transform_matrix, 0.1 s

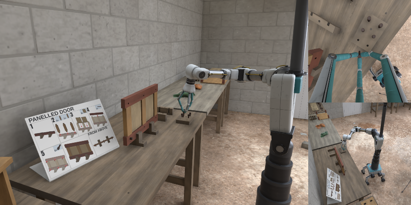R 633 -174 926, 16 2 -99, -97 -19 -16, 7, tips 0 -11 198, 8 5 199, -8 5 199. Base. Camera -79 1221 1439, 55 -79 -28, -82 -57 0
matrix: 0.190 -0.968 0.163 0.633 -0.982 -0.189 0.024 -0.174 0.008 -0.165 -0.986 0.926; gripper: 0.007; thumb: 0.000 -0.011 0.198; index: 0.008 0.005 0.199; middle: -0.008 0.005 0.199
base: 0.000 0.000 0.000

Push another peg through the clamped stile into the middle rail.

matrix: 0.198 -0.914 0.353 0.635 -0.980 -0.184 0.073 -0.127 -0.002 -0.360 -0.933 0.932; gripper: 0.028; thumb: 0.000 0.011 0.189; index: -0.021 -0.012 0.184; middle: 0.021 -0.013 0.183
